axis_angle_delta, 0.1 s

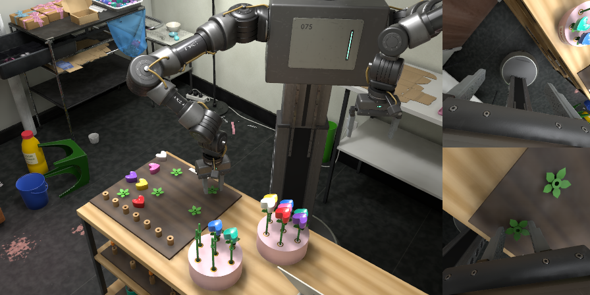R 341 -338 46, 0 0 -100, 38 -92 0, 42. L 365 130 320, 0 0 -100, 0 -100 0, 110. Camera 1430 -232 1043, -80 -6 -60, -7 100 0

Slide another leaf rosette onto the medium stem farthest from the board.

right position: 2.6 0.7 5.4; rotation: -0.03 -0.01 -1.00 1.0; gripper: 3.9
left position: 0.0 0.0 0.0; rotation: -0.42 -0.23 0.88 0.1
